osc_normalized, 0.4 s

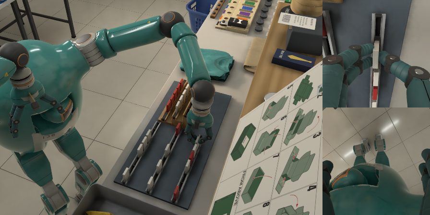R 256 -96 248, 0 -1 -100, -15 -99 1, 126, tips 0 -75 145, 12 74 147, -12 74 147. L 561 317 58, 1 1 -100, 93 37 1, 3, tips 0 10 145, 12 -11 147, -12 -10 147. Camera 992 -318 963, -50 51 -70, 72 70 0

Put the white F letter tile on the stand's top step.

[0.000, 0.000, 0.000, 0.000, 0.000, 0.000, -1.00, 0.000, 0.000, 0.000, 0.000, 0.000, 0.000, 0.000, 0.000, 0.000, -0.005, 0.005, 0.273, 0.000, 0.000, 0.000, 1.00, 0.000, -0.013, -0.008, 0.000, 0.009, -0.007, 0.000, 0.010, -0.008]
